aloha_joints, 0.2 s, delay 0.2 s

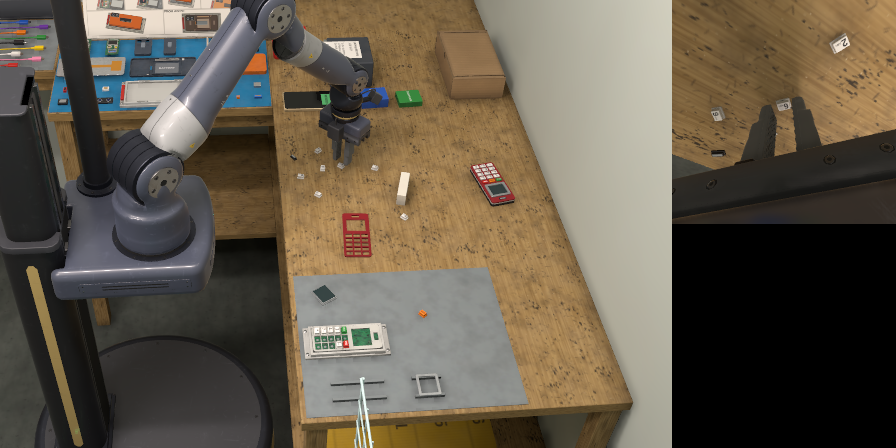R joints -35 55 78 0 47 -13, 474 291 28, -1 0 -100, 74 -67 0, 20. Torso joints 535. Base. Camera 223 -1339 1410, 11 71 -70, 99 -11 4
[-0.611, 0.958, 1.361, 0.004, 0.829, -0.222, 0.18, 0.535, 0.000, 0.000, 0.000]

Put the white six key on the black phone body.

[-0.612, 0.989, 1.349, 0.004, 0.810, -0.215, 0.18, 0.535, 0.000, 0.000, 0.000]
